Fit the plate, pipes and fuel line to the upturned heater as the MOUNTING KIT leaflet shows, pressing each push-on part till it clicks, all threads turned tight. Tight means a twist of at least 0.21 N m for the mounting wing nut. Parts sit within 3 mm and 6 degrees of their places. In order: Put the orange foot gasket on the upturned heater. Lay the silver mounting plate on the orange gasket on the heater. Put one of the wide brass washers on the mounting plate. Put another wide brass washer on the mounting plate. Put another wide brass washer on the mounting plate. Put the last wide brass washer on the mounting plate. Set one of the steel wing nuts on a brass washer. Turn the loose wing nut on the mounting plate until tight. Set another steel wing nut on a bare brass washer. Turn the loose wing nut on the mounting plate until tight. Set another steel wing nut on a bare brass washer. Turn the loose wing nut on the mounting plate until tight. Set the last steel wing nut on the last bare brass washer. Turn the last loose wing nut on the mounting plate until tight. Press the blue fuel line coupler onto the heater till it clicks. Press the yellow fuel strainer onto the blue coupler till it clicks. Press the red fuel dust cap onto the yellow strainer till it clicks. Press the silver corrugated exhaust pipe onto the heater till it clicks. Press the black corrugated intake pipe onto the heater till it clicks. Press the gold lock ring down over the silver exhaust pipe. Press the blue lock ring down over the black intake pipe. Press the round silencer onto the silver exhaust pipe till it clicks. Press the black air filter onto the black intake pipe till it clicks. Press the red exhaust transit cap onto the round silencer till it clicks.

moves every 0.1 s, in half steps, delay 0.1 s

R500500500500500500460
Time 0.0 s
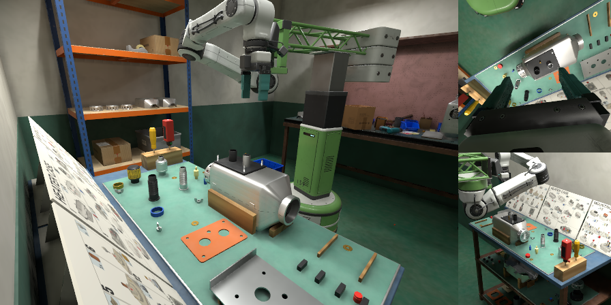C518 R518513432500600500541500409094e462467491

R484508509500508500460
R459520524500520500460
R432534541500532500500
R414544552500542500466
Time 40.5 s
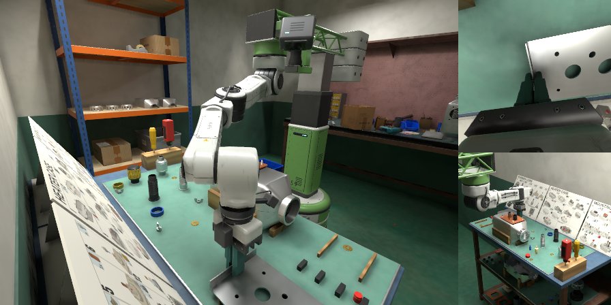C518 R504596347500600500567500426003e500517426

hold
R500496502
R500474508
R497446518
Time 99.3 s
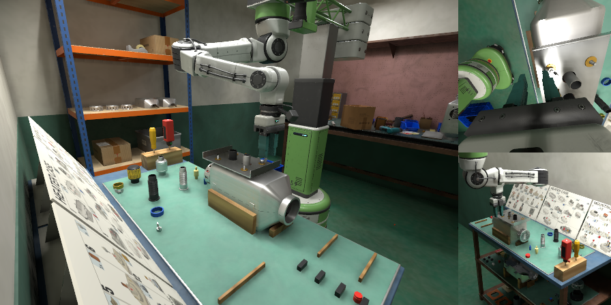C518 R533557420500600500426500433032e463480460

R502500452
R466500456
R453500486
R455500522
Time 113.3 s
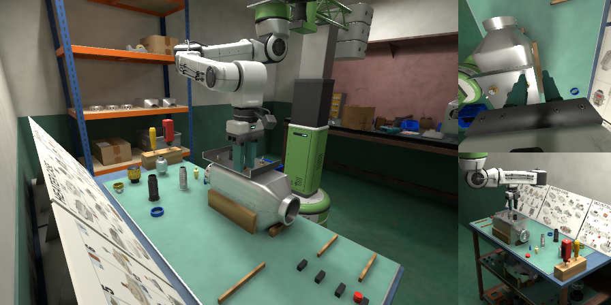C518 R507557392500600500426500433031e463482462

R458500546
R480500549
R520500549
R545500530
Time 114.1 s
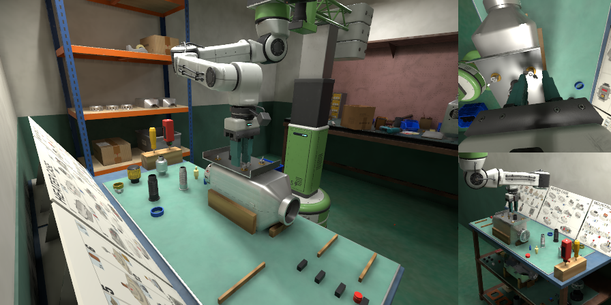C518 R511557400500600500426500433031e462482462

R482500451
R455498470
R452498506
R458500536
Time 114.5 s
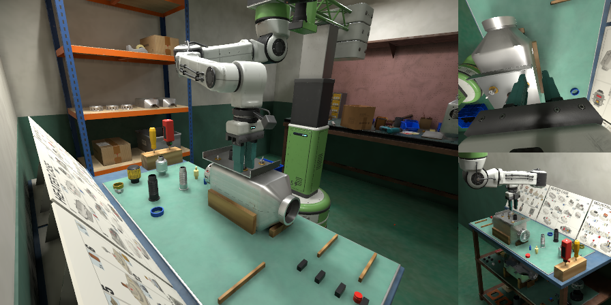C518 R507557392500600500426500433031e462482462

R458500544
R478500547
R518500549
R545500530e502508500
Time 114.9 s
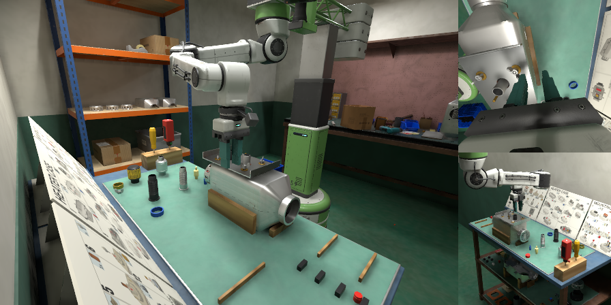C518 R502557401500600499426500433031e458481470

R546500496
R544498466
R544498456500500500500
R522500453
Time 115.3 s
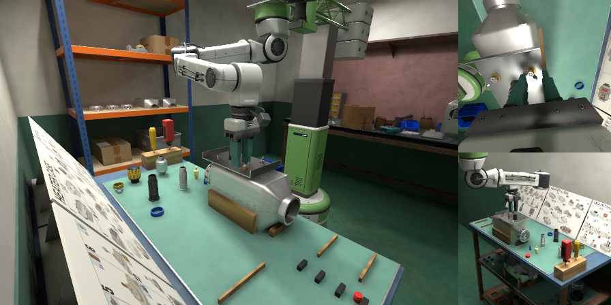C518 R511557400500600500426500433031e462483462

R482500451
R455498470
R452498506
R456500536
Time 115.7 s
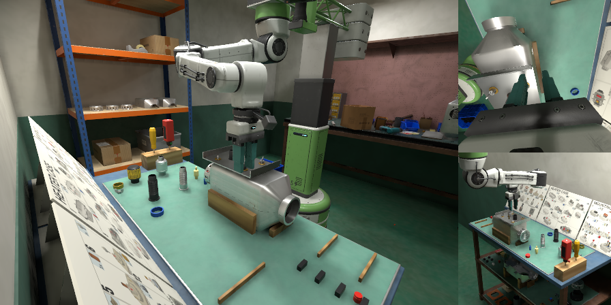C518 R507557392500600500426500433031e463482462

R460500546
R480500547
R518500549
R543500530
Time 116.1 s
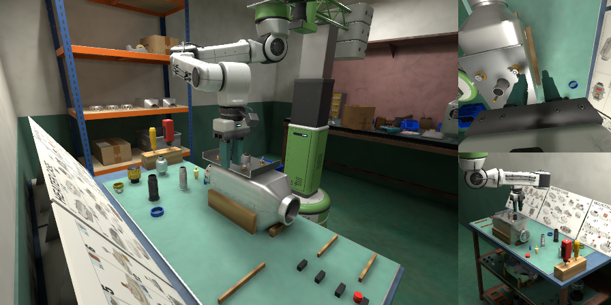C518 R502557401500600499426500433031e458482470

R546500496
R546500466
R546500456e530512447
R524498453e526510457
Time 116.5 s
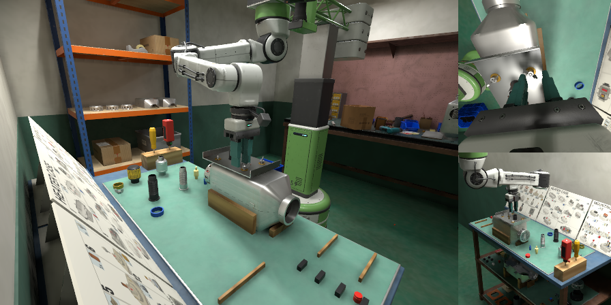C518 R511557400500600500426500433031e462483462

R480500453e513504479
R453498470
R452498506
R456498534
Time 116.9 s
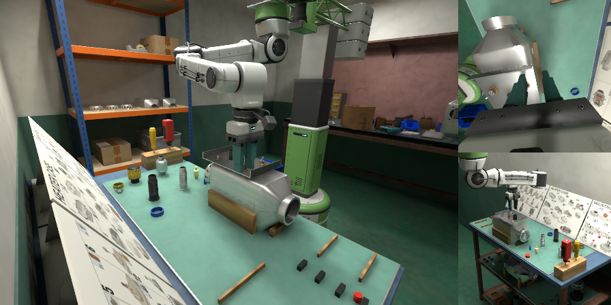C518 R507557392500600500426500433031e463483462

R458500546
R478500547
R520500549
R545500530
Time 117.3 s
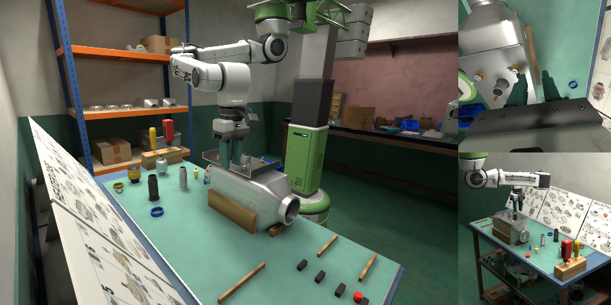C518 R502557401500600499426500433031e458482471

R548500496
R544500466
R544500456
R522500453
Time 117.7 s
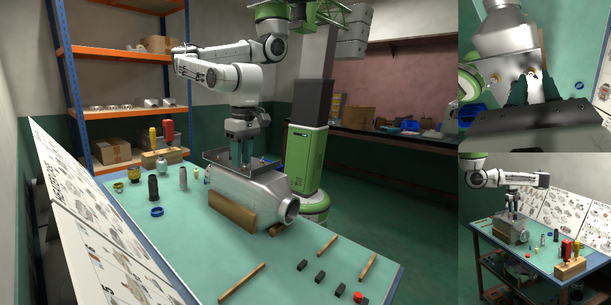C518 R511557400500600500426500433031e462483462

R482500453
R457498470
R452498504
R456498534
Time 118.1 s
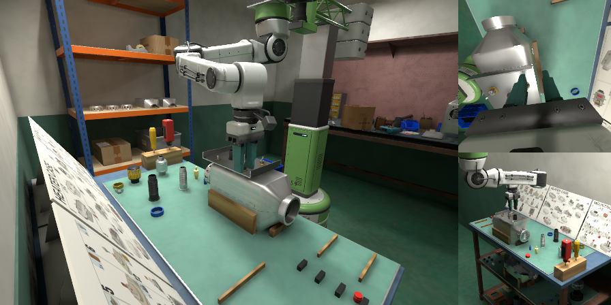C518 R508557392500600500426500433031e463483461

R458500546
R478500547e478504547
R518500549
R545500530
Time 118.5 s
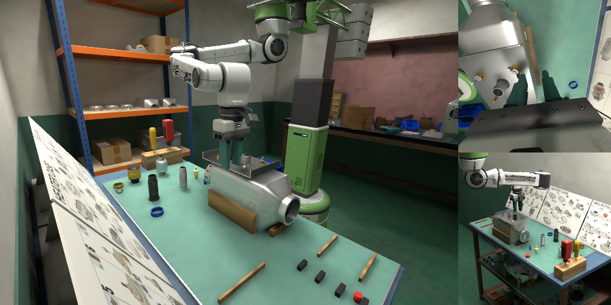C518 R502557401500600499426500433031e458483471

R548500496
R544500466
R544500456
R530498461
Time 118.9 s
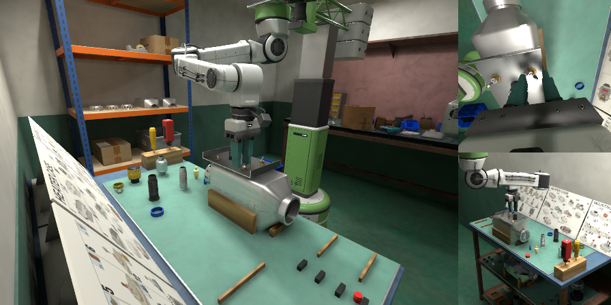C518 R511557399500600500426500433031e462484462

R503498476
R488500495
R489500520
R491500532
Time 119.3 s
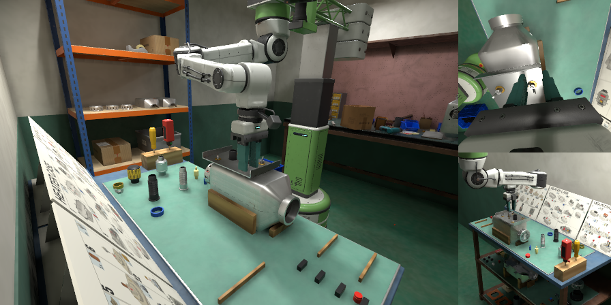C518 R512557396500600500426500433032e463484462

R491500532
R493500520
R498500510
hold
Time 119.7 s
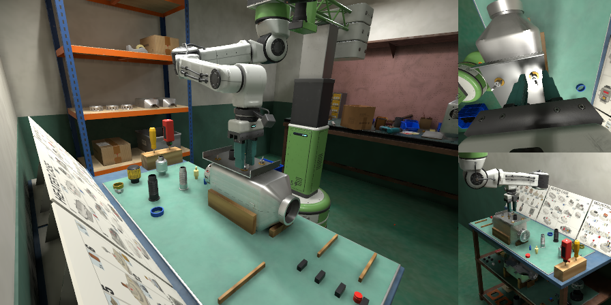C518 R511558401500600500426500433031e461483465

hold
hold
R500500500500500500496
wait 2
R500498500
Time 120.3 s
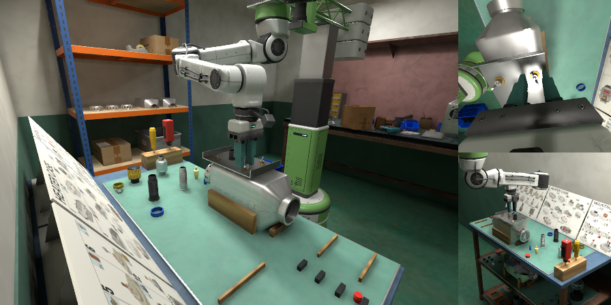C518 R511558402500600500426500433027e461483465

R500498500500500500496
hold
R500500500500500500496
hold
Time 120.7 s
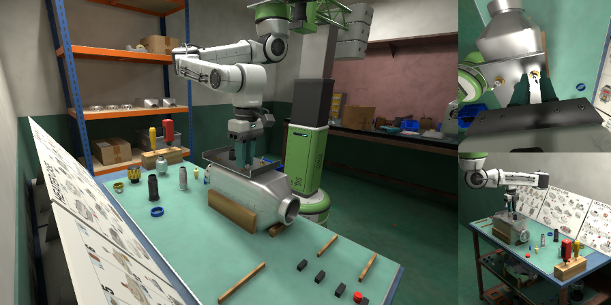C518 R511558402500600500426500433019e461483465

R500500500500500500496
hold
R500498500500500500496
hold
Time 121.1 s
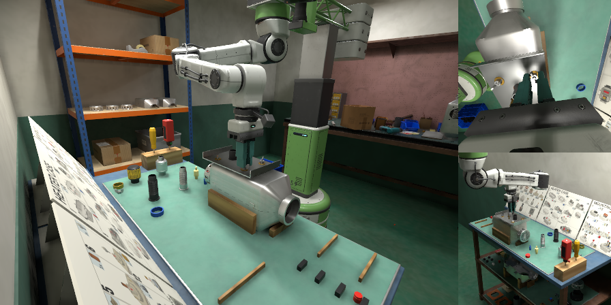C518 R511558402500600500426500433011e461483465

R500498500500500500497
hold
R500500500500500500497
hold
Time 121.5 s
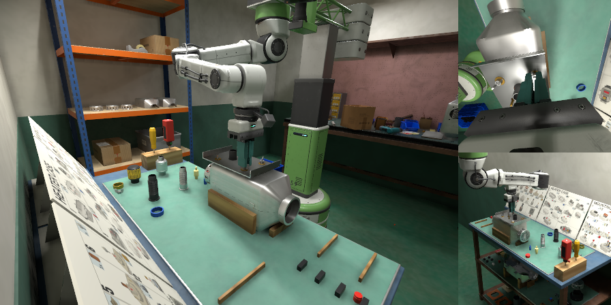C518 R511557402500600500426500433004e461483465

hold
R500500500500500500497
hold
hold
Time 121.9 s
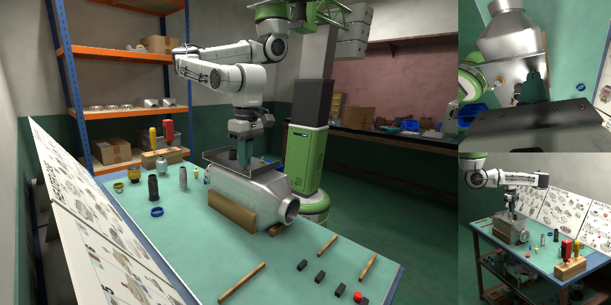C518 R511557402500600500426500433002e461483465

R500500500500526500506
R500500500500568500500
R500500500500600502500e502522506
R500500500500610502500
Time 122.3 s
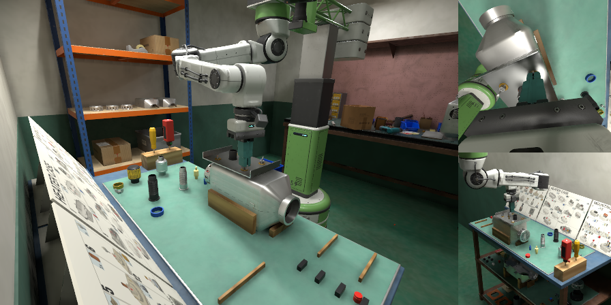C518 R511557402500600500405500468002e461486466

R500500500500612500500
R500500500500614500506
R500500500500590500506
R500500500500546500506
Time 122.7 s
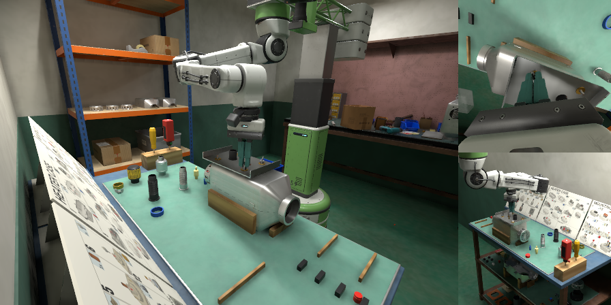C518 R511557402500600500408500540008e462490467

R500500500500516500506
R500500500500506500506
hold
R500500500500502500516
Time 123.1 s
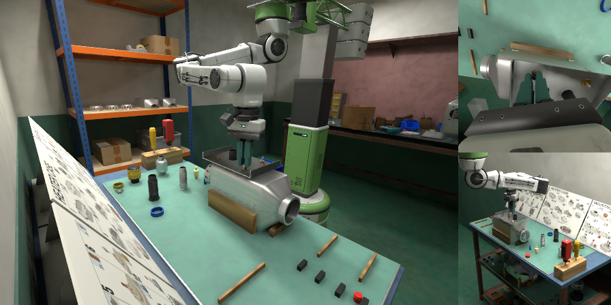C518 R511557402500600500411500546010e462490467

hold
R500500500500502500500
hold
R500488502
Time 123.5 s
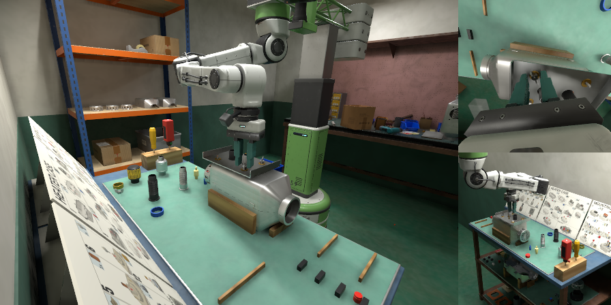C518 R511558401500600500412500547026e462490467

R502466502
R500452500
R500450500
R500464500
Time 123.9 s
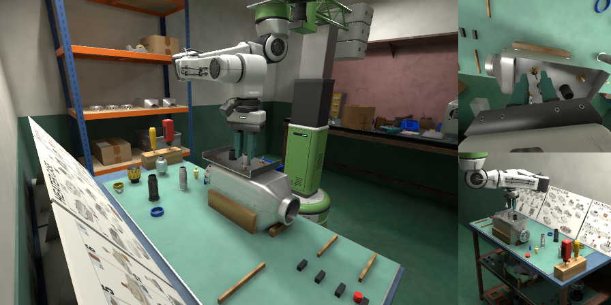C518 R511549402500600500412500547026e460486467

R502482500
hold
R500500500
hold
B501496500
